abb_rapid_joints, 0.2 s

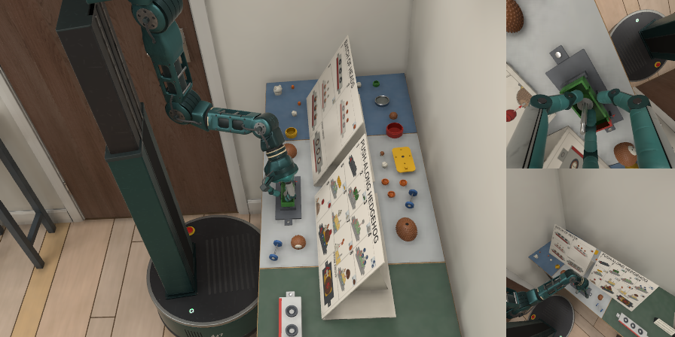R joints 28 -7 101 -27 -64 -135, 334 -188 40, 0 0 -100, -38 93 0, 27, tips 0 -22 151, 18 10 149, -19 11 150. Torso joints 814. Base. Camera 297 -1343 1417, -3 68 -73, 99 -10 -12
MoveAbsJ [28.3,-6.8,101.4,-27.0,-64.2,-135.2], vmax, fine, tool0;
g_MoveTo 26.6;
Set_thumb [0.0,-22.3,151.1];
Set_index [17.8,10.2,149.1];
Set_middle [-19.1,11.0,150.3];
Set_torso [813.6];
Set_base [0.0,0.0,0.0];

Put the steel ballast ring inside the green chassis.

MoveAbsJ [28.4,-6.8,106.7,-26.0,-69.0,-137.8], vmax, fine, tool0;
g_MoveTo 70.5;
Set_thumb [0.0,-46.3,152.0];
Set_index [39.9,23.1,152.3];
Set_middle [-39.9,23.2,152.3];
